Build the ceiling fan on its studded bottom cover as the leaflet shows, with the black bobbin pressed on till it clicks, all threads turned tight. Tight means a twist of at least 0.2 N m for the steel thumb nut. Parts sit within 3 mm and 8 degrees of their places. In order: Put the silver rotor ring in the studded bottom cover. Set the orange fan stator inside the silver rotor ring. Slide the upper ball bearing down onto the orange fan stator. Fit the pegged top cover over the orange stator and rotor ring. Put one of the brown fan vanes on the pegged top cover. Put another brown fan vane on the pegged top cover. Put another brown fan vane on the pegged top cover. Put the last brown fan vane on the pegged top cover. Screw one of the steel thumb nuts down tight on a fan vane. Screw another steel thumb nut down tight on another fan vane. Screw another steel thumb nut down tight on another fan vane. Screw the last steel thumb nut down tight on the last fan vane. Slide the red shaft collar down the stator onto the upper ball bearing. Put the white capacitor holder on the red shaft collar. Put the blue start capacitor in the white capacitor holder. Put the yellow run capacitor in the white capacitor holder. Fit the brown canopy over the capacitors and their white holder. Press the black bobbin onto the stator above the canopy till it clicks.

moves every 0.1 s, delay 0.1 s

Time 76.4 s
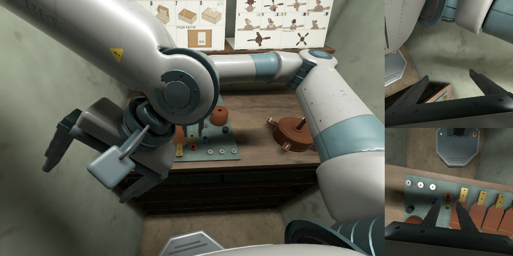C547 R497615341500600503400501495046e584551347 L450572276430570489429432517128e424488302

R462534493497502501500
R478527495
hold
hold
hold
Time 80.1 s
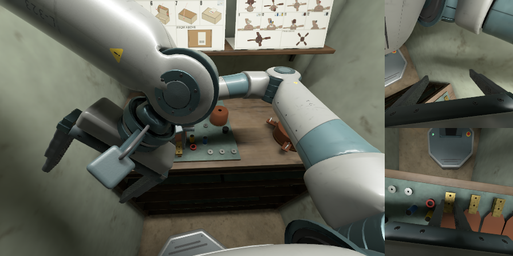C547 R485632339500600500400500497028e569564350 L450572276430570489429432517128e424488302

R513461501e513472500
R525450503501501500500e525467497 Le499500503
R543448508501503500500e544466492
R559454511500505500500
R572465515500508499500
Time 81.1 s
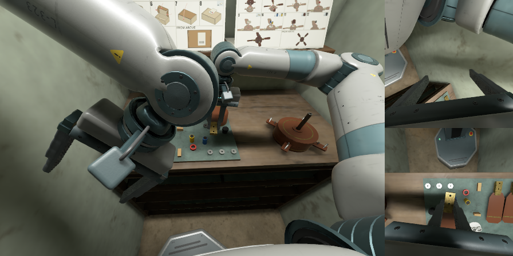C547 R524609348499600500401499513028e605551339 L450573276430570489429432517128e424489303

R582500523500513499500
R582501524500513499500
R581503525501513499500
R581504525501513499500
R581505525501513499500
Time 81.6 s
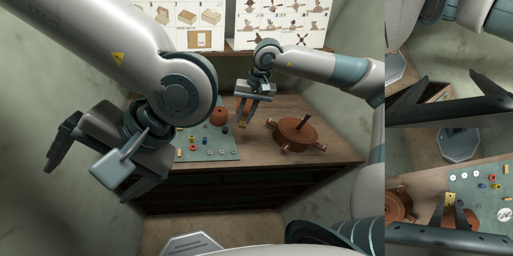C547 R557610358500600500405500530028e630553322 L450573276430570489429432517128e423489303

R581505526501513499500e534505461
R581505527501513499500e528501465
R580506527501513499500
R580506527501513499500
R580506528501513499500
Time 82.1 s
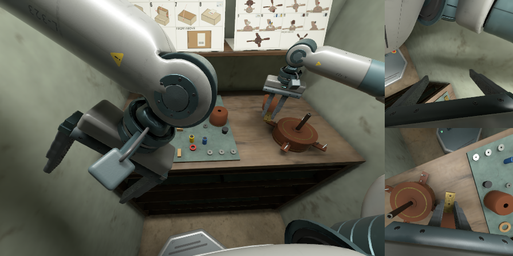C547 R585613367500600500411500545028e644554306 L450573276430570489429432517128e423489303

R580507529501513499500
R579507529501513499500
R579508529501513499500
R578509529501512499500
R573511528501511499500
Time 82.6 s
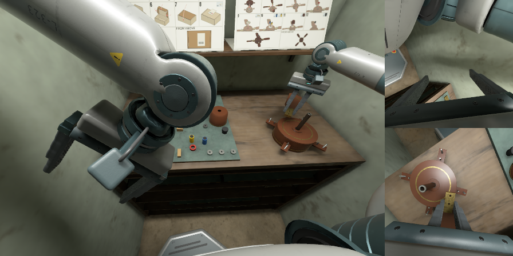C547 R620616380499600500421500562028e648556299 L449573276430570489429432517128e423489303

R566512526501509499500
R550514520501507499500e491501514 Le500501501
R534514514
R517510508
hold
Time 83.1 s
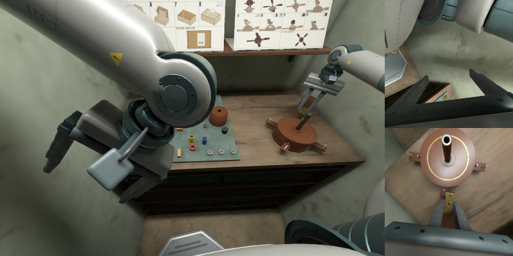C547 R643622388499600500428500570028e646557302 L449573276430570489429432517128e423489303

hold
R499499499
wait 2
R499498499
hold
R498497499
hold
R498497499
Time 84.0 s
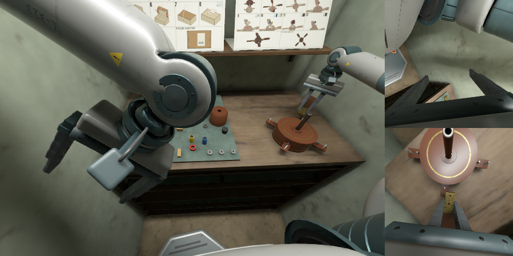C547 R644623389500600500428500570028e645557303 L449573276430570489429432517128e423489303

hold
hold
R500498491
R502499483
R503502479
R503504480
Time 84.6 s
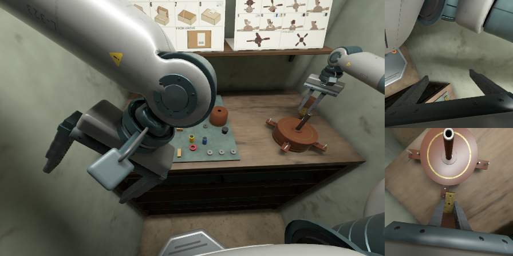C547 R644623387500600500428500570028e647557301 L449573276430570489429432517128e423489303

R501504486
hold
hold
hold
hold
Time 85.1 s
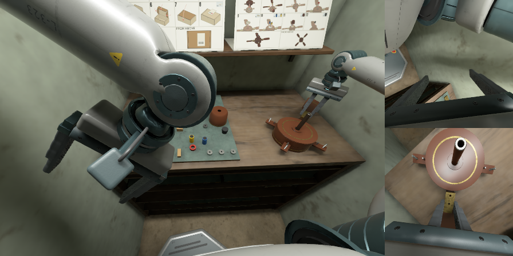C547 R645625383500600500428500570028e649558297 L449573276430570489429432517128e423489303

hold
hold
hold
R500499499
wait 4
R499499498
R499501498
R499503498
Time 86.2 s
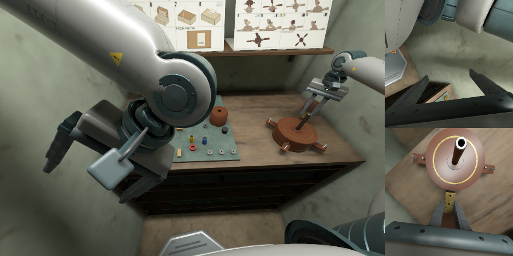C547 R645625383500600500428500570028e649558297 L449573276430570489429432517128e423489303

R499505499
R499505499
R499505499
R499505499
R499505499
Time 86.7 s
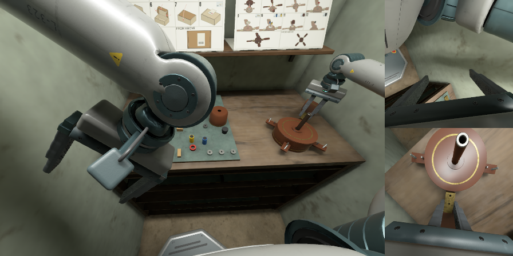C547 R645628382500600500428500570028e649559297 L449573276430570489429432517128e423489303

R500505499
R500505499
R499506499
R499506499
R499506499
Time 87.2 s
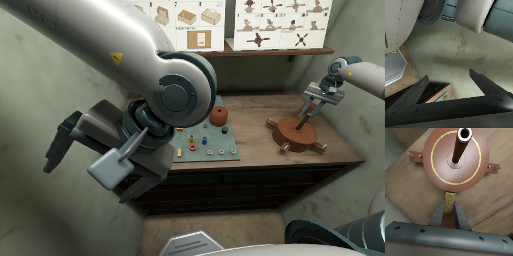C547 R645630383500600500428500570028e649559297 L449573276430570489429432517128e423489303

R499505499
R499503498
hold
hold
R500499499
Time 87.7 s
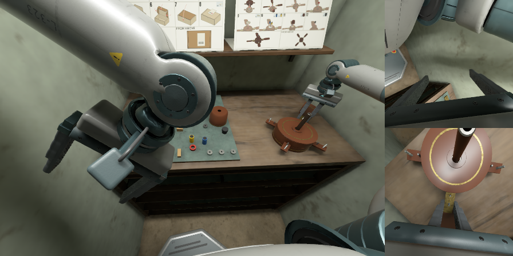C547 R645633382500600500428500570028e649560297 L449573276430570489429432517128e423489303

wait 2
R499499499500500499517
hold
R499499499
hold
R499497498
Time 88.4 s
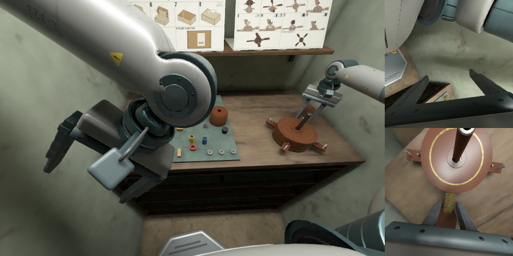C547 R645633383500600500428500570045e649560297 L449573276430570489429432517128e423489303

R499488498
R498477498
R492461497500499500500
R481451495500497500500
R462451490500495500500
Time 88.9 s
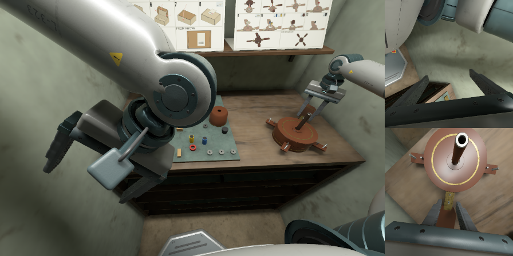C547 R644626382500600500428500570045e649559297 L449573276430570489429432517128e423489303

R443458485500492500500
R429471481500491500500
R422480479500490500500e495493507
R419488478499490501500
R417492477499489501500
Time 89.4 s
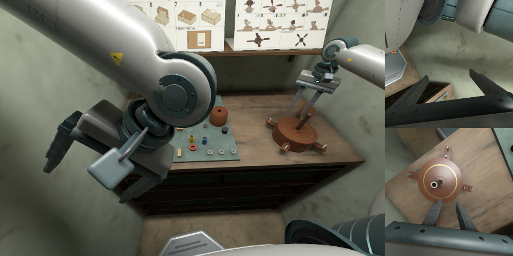C547 R621613377501600501421500561045e650556297 L449573276430570489429432517128e423489303

R416496477499489501500
R416498477499489501500
R416499478499490501500
R416500478499490501500e475498534
R416500478499490501500e470497538
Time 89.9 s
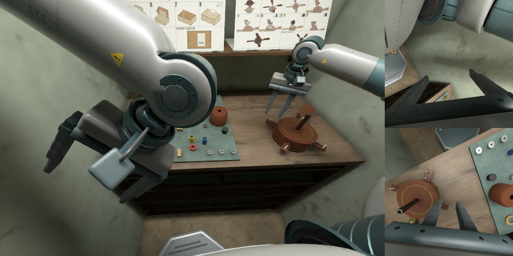C547 R589611369501600501413500550045e645555304 L450573276430570489429432517128e423489303

R416501477500489501500e467495539
R417501477500489500500
R417501477500489500500
R417502478500490500500
R417503478499490501500
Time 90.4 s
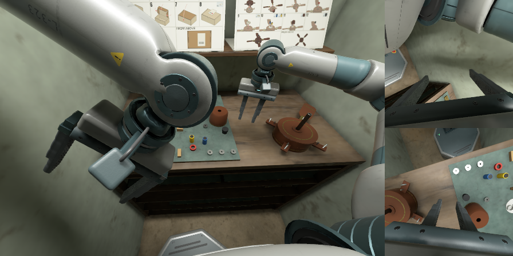C547 R556612361501600501407501536045e632553320 L450573276430570489429432517128e423489303

R417503478499490501500
R417503477499490501500e439498541
R417504478500490501500
R418504478500489501500
R418505478500489500500
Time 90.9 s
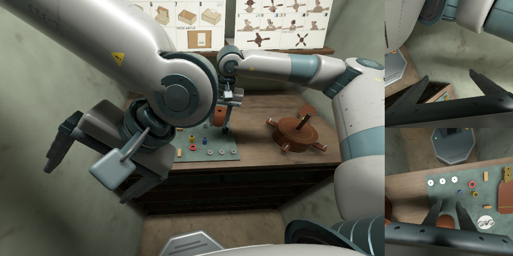C547 R524614353501600500403501523045e609553337 L450573276430570489429432517128e424489303

R418506478500489500500
R417507478500490500500
R417509478500490501500e420505519
R418511478500490501500e419505513
R420513478501490501500 Le498503502
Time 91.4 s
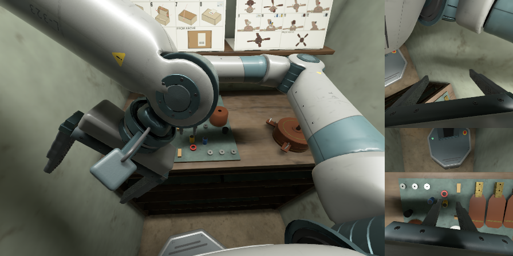C547 R492617345501600500400501509045e579554349 L450573276430570489429432517128e424489303

R426518480501490501500
R435521482501491501500
R453524486
R471523491
R486516496
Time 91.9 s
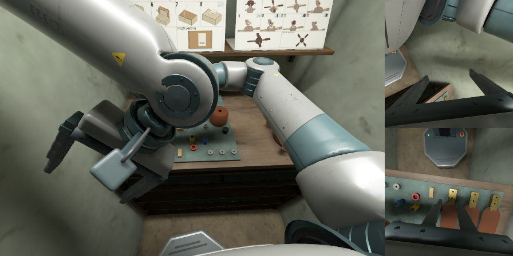C547 R466625339501600500400501498045e551557351 L450573276430570489429432517128e425489303

R495509498500499501500
hold
hold
hold
hold
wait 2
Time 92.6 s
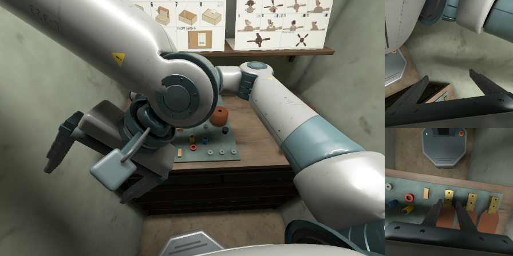C547 R464628339500600500400500497045e547560351 L450573276430570489429432517128e424489303

R501499499
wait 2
R502509499
R503518498
R504525498
R503525499
R501517499
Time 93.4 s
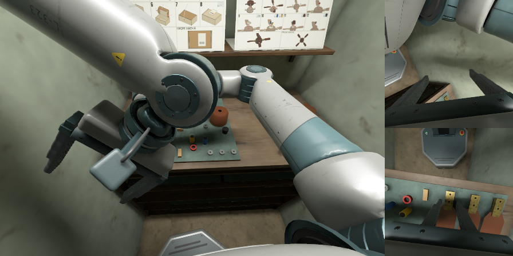C547 R465633338500600500400500497045e548563351 L450573276430570489429432517128e424489303

hold
hold
R500500499
R501499499500500500460
R501499499500500500460
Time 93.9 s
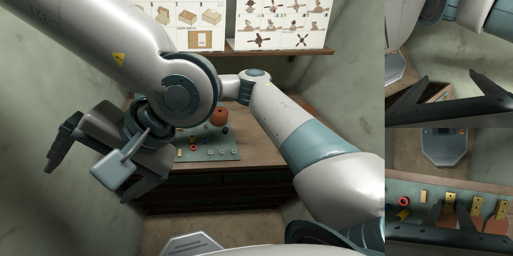C547 R465637338500600500400500497043e548565351 L450573276430570489429432517128e424489303

R501499499500500500471
R500499499
hold
R500495499
R500491499
R500488499
R500488499
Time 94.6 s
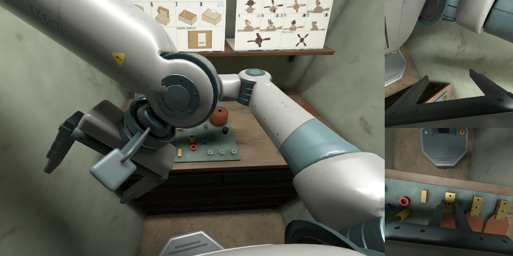C547 R465636338500600500400500497028e548565350 L450573276430570489429432517128e424489303

R500491499
hold
hold
hold
hold
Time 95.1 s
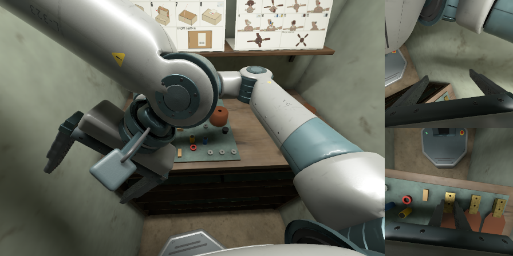C547 R465633338500600500400500497028e549563351 L450573276430570489429432517128e424489303

R503489499501501500500
R508478499501503500500
R524466499501509500500
R542461499500517500500
R561463500500524500500
R574468500499528500500
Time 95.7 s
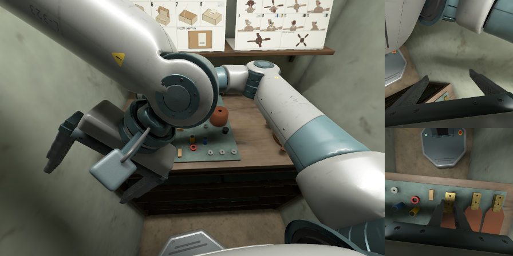C547 R471625338500600501400500504028e554558351 L450573276430570489429432517128e425489303

R582475500499530499500
R586481500499531499500
R587485500500532499500
R588488500500532499500
R588490499500532499500e588495466
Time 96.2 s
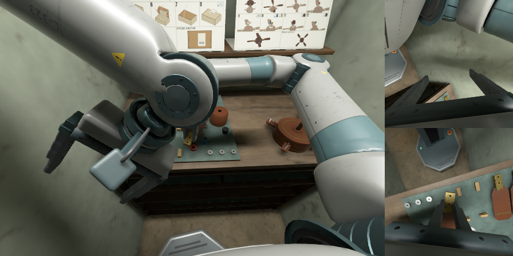C547 R501615339500600500410500543028e585553347 L450573276430570489429432517128e424489303

R588492499500532499500e588496459
R588494499500532499500e586497452
R588495499500532499500e582501446
R588496499500531499500e577501440
R587496499500531499500
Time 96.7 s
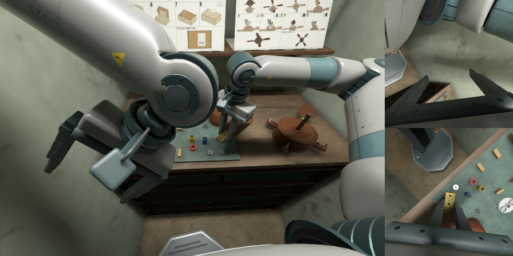C547 R535613339500600500436500577028e619552331 L450573276430570489429432517128e424489303

R587496499500531499500
R587497499500532499500
R587498500500532499500
R587499500500532499500
R587499500500531499500
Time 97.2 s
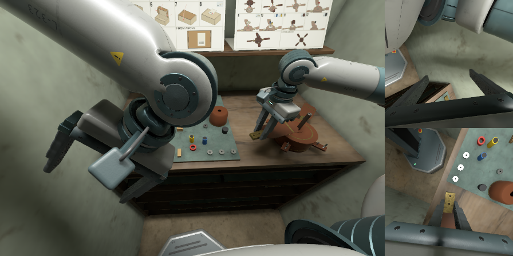C547 R570612339500600500474500597028e646554303 L450573276430570489429432517128e423489303

R587499499500531499500
R587500499500531499500
R587501499500531499500
R587503499500531499500
R587504500500531499500
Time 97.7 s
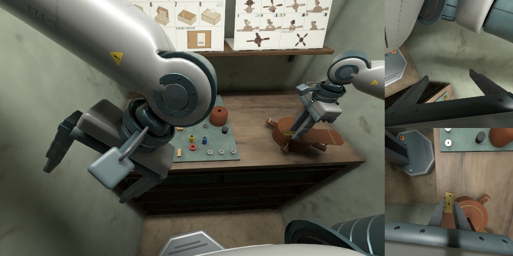C547 R604612339499600499517501599028e659556276 L449573276430570489429432517128e423489303

R587506500500531499500
R586509500500531498500e506504466 Le502501501
R580513500501530498500
R571518499501526498500
R552521499501519499500
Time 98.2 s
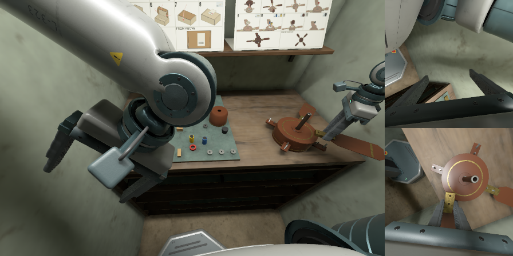C547 R638615339499600499556501583028e662557259 L449573277430570489429432517128e423489303

R533522499500511499500
R516516500500505499500
hold
hold
hold
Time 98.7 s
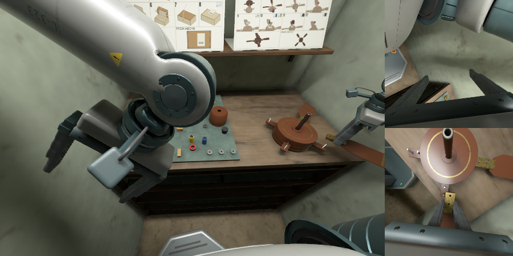C547 R652623339500600499569501572028e663557255 L449573277430570489429432517128e422489303

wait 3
R498498499
hold
R497497499
R498498499
hold
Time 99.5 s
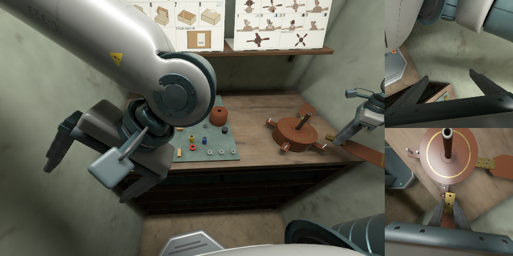C547 R652623339500600499569501572028e663557255 L449573277430570489429432517128e423489303

hold
R491498497
R484499496
R479501495
R481505495
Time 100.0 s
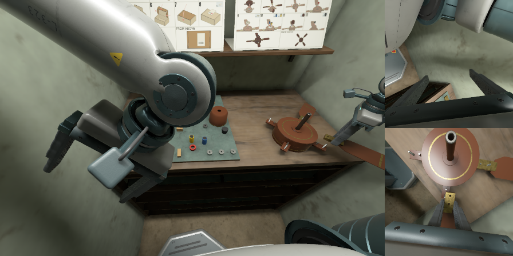C547 R649623339500600499569500572028e663557255 L449573277430570489429432517128e422489303

R487505496
hold
R497500499
hold
hold
R499499499
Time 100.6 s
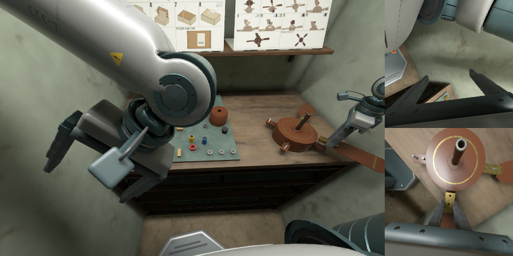C547 R645625338500600499569501572028e663557255 L449573277430570489429432517128e423489303

R499501499
R499503499
R499505499
R500505499
R500506499
R499506499
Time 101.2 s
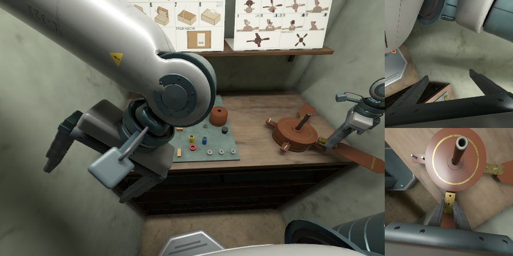C547 R645627338500600499569501572028e663557255 L449573277430570489429432517128e423489303

R499506499
R499506498
R499506498
R499505499
R499505499
